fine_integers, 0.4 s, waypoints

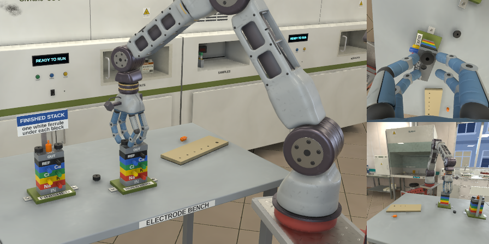R 690 -379 156, -1 0 -100, 61 -80 -1, 29, tips 18 -23 147, 18 23 147, -18 22 146, -18 -22 146. Base. Camera 900 1036 699, -24 -91 -32, -97 25 3
69029,-37851,15559,-29731,-10015,106,2936,1807,-2264,14653,1842,2271,14674,-1842,2237,14647,-1842,-2193,14622,0,0,0

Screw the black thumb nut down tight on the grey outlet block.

70456,-38512,15593,-22241,-22176,112,2904,1805,-2234,14645,1842,2271,14668,-1842,2211,14654,-1842,-2250,14619,0,-1,0
